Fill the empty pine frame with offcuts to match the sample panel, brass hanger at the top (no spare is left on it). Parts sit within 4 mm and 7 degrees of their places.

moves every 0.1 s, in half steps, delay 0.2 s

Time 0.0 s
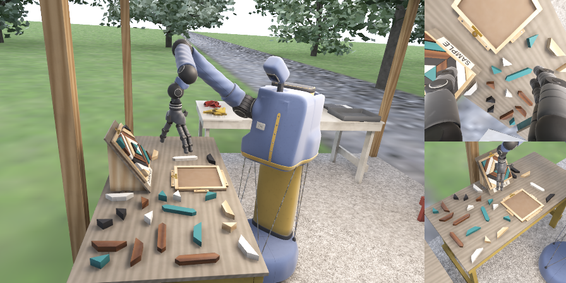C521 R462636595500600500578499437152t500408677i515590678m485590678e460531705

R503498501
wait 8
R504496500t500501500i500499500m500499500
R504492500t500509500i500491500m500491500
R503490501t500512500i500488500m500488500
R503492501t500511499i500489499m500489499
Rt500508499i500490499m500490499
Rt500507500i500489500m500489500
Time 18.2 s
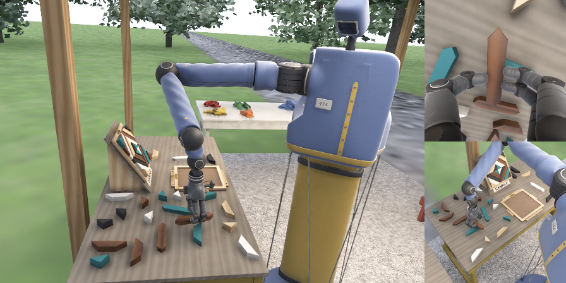C521 R492688521500600499538499408025t500475659i515523660m485523660e454553606

R485498639502484499500
R485498636502484499500
R483498633500484500500
R485496629500484500500
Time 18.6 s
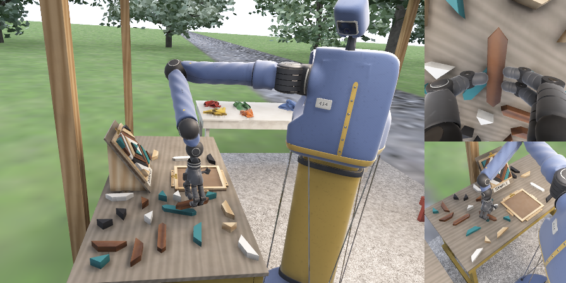C521 R488688551500600499549499413025t500475659i515523660m485523660e460553639

R487496631503484501500e573496641
R487496631503484501500e582500637
R485498629502484499500e591502632
R485498632500484500500
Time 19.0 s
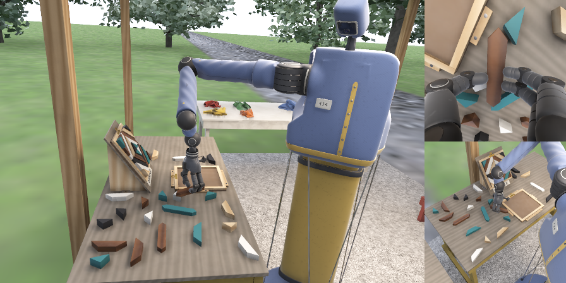C521 R485688576500600499558499419025t500475659i515523660m485523660e473552671

R485498636501484502500
R485496636501484502500e608484610
R485498636500484500500e612486598
R484498627500486500500e602484581
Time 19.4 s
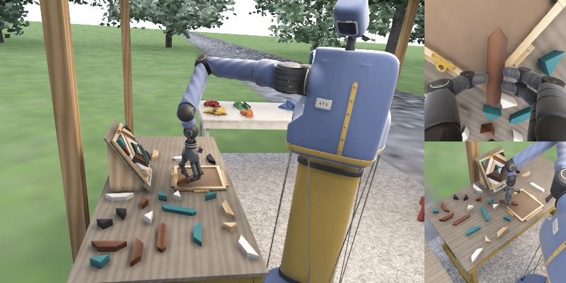C521 R481688608500600500569499428025t500475659i515523660m485523660e494551699

R486496619501486502500e589478565
R488496599501488502500e569484547
R492498578501490502500e553486533
R493500554503494501500e533492519
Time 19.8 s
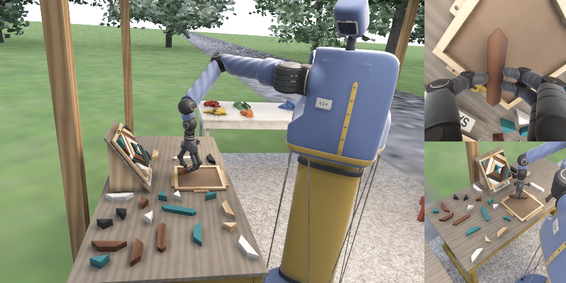C521 R477688635500600499577499436025t500475659i515523660m485523660e517547718

R496500535503496501500e518496510
R497504518e504500502
R500512507
R502514499500500500500
